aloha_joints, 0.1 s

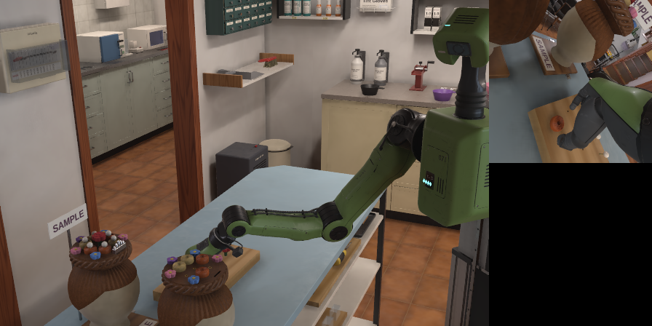R joints 23 22 80 -71 8, 593 -386 878, -7 -25 -97, 96 -27 0, 35, tips 15 12 124, 15 81 126, 6 43 74, -10 40 66. Torso joints 762. Base. Camera 979 1012 1734, -33 -88 -33, -93 36 -3
[0.408, 0.377, 1.405, -1.231, 0.141, 0.36, 0.015, 0.012, 0.124, 0.015, 0.081, 0.126, 0.006, 0.043, 0.074, -0.010, 0.040, 0.066, 0.762, 0.000, 0.000, 0.000]

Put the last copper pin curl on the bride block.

[0.399, 0.370, 1.363, -1.178, 0.137, 0.29, 0.015, 0.017, 0.124, 0.015, 0.076, 0.126, 0.007, 0.043, 0.074, -0.010, 0.041, 0.066, 0.762, 0.000, 0.000, 0.000]
